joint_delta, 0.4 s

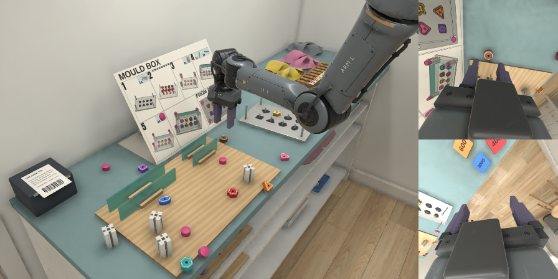R joints 36 -4 -7 66 3 -102 5, 619 -169 197, 0 0 -100, 0 -100 0, 94. L joints 14 5 24 78 -13 -94 -62, 487 422 77, 0 0 -100, -77 -63 0, 42. Torso joints 652. Base. Camera -431 673 655, 81 -18 -57, -21 -98 1

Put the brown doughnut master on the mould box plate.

L500513485427505570507500 B500500500
